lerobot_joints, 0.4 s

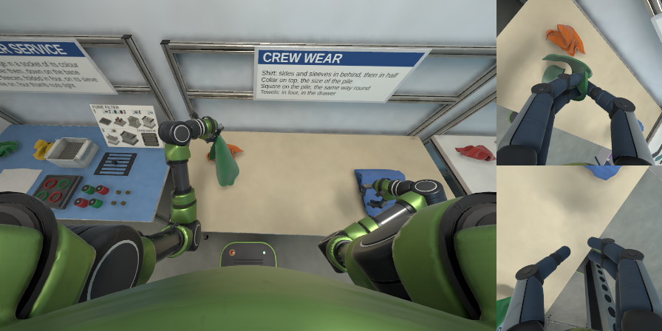R joints 61 8 104 43 -109 103, 347 -553 1088, 0 0 -100, -85 -53 0, 26, tips 0 -22 146, 12 21 147, -12 21 146. L joints 0 8 129 37 -84 131, 571 143 1267, 46 -9 -88, 48 -81 33, 0, tips 0 10 144, 12 -3 146, -12 -2 145. Torso joints 839. Base. Head 0 60. Camera 100 -1 1828, 49 0 -87, 0 -100 0
{"right_j1.pos": 61.1, "right_j2.pos": 8.1, "right_j3.pos": 104.4, "right_j4.pos": 42.9, "right_j5.pos": -108.7, "right_j6.pos": 102.7, "right_grip.pos": 20, "right_thumb_x.pos": 0.0, "right_thumb_y.pos": -21.9, "right_thumb_z.pos": 145.5, "right_index_x.pos": 11.5, "right_index_y.pos": 20.7, "right_index_z.pos": 146.5, "right_middle_x.pos": -11.5, "right_middle_y.pos": 20.8, "right_middle_z.pos": 146.5, "left_j1.pos": 0.2, "left_j2.pos": 8.2, "left_j3.pos": 128.9, "left_j4.pos": 36.9, "left_j5.pos": -83.7, "left_j6.pos": 130.8, "left_grip.pos": 0, "left_thumb_x.pos": 0.0, "left_thumb_y.pos": 10.3, "left_thumb_z.pos": 143.9, "left_index_x.pos": 11.5, "left_index_y.pos": -2.9, "left_index_z.pos": 145.7, "left_middle_x.pos": -11.5, "left_middle_y.pos": -1.9, "left_middle_z.pos": 145.5, "t1.pos": 839.4, "forward.pos": 0.0, "left.pos": 0.0, "turn_left.pos": 0.0, "pan.pos": 0.0, "tilt.pos": 60.2}

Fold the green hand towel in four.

{"right_j1.pos": 61.1, "right_j2.pos": 8.1, "right_j3.pos": 104.4, "right_j4.pos": 42.9, "right_j5.pos": -108.7, "right_j6.pos": 102.7, "right_grip.pos": 20, "right_thumb_x.pos": 0.0, "right_thumb_y.pos": -22.3, "right_thumb_z.pos": 145.5, "right_index_x.pos": 11.5, "right_index_y.pos": 21.1, "right_index_z.pos": 146.4, "right_middle_x.pos": -11.5, "right_middle_y.pos": 21.3, "right_middle_z.pos": 146.3, "left_j1.pos": 0.3, "left_j2.pos": 8.2, "left_j3.pos": 128.9, "left_j4.pos": 36.9, "left_j5.pos": -83.7, "left_j6.pos": 130.8, "left_grip.pos": 0, "left_thumb_x.pos": 0.0, "left_thumb_y.pos": -20.8, "left_thumb_z.pos": 123.3, "left_index_x.pos": 11.5, "left_index_y.pos": 21.4, "left_index_z.pos": 130.7, "left_middle_x.pos": -11.5, "left_middle_y.pos": 21.8, "left_middle_z.pos": 130.8, "t1.pos": 839.3, "forward.pos": 0.1, "left.pos": -0.2, "turn_left.pos": 0.0, "pan.pos": 0.1, "tilt.pos": 60.2}
